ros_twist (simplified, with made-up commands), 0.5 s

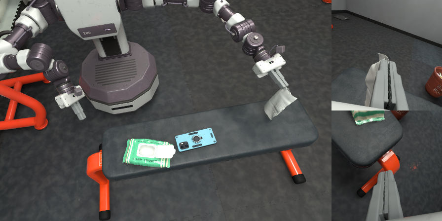R 574 -89 510, 59 21 -78, 77 -45 46, 0. L 660 723 615, 94 27 -20, 28 -96 0, 2. Camera 1094 235 1301, -53 3 -85, 16 98 -7

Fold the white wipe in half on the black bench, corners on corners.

right_twist: {linear: {x: -0.001, y: 0.110, z: 0.027}, angular: {x: 0.50, y: 0.10, z: 0.36}}
right_gripper: {position: 0.011}
left_twist: {linear: {x: -0.037, y: -0.178, z: 0.009}, angular: {x: 0.00, y: 0.00, z: -0.62}}
left_gripper: {position: 0.001}
